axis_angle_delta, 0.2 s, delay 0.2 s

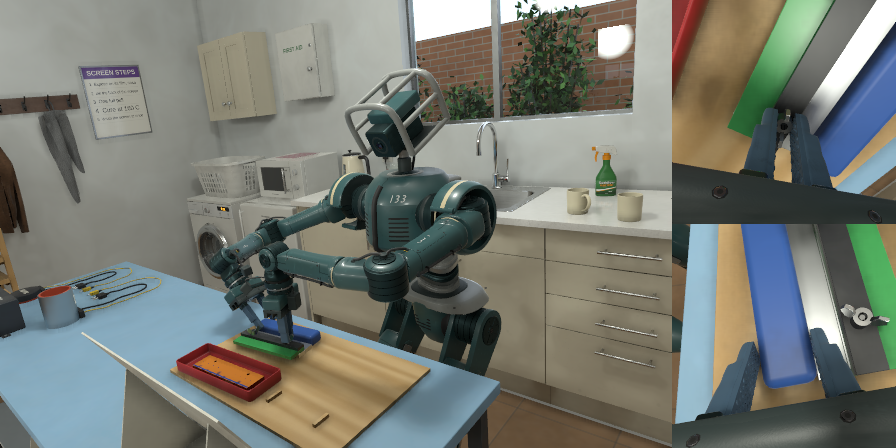R 435 -170 42, -21 59 -78, 95 32 -1, 45. L 452 -24 56, 0 0 -100, -83 -56 0, 13. Base. Camera 937 938 599, -55 -79 -25, -80 59 -11

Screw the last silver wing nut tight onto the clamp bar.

right position: 0.0 0.0 -0.6; rotation: -0.52 0.19 0.83 0.2; gripper: 3.1
left position: 0.1 0.0 0.0; gripper: 5.0
base: 0.0 0.0 0.0
